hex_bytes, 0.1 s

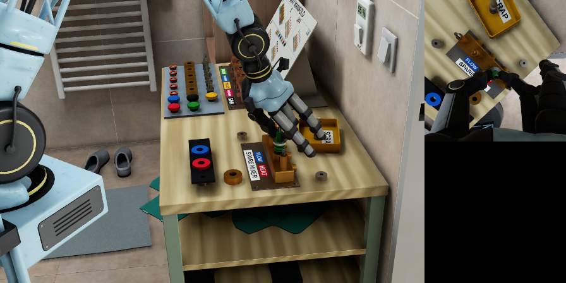R 124 614 1169, 26 94 23, 74 -4 -67, 8, tips 0 -16 175, 30 98 175, 0 15 177, -30 108 170. Camera 724, -3 47 88, 100 6 0

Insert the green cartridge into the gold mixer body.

7F27FF82B800800800FFF800800800800800800800800800800800800
